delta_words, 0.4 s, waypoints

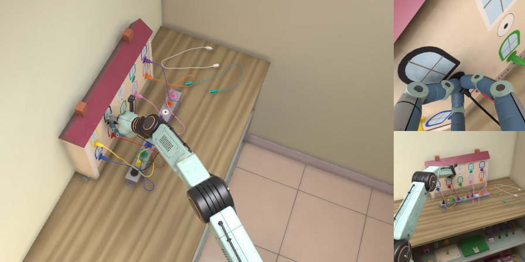R -241 1419 835, -67 60 44, 66 75 -4, 3, tips 0 -6 143, 11 3 144, -10 3 144. Base. Camera 2420, 4 87 49, 100 -4 0

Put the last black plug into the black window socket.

R left 8 away 4 tipaway 0 open 19t500517488i469485475m531485474
